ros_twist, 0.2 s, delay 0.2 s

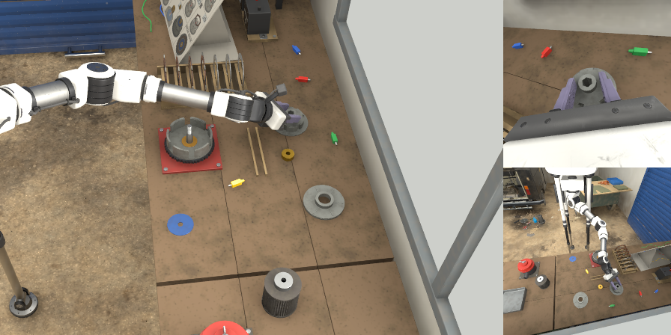R 980 336 842, 67 48 -56, 58 -81 -1, 43. Base. Camera 758 -1023 2274, 6 63 -78, 100 -2 6

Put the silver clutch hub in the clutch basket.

twist: {linear: {x: 0.000, y: 0.000, z: 0.002}, angular: {x: 0.00, y: 0.00, z: 0.00}}
gripper: {position: 0.016}
cmd_vel: {linear: {x: 0.000, y: 0.000}, angular: {z: 0.00}}
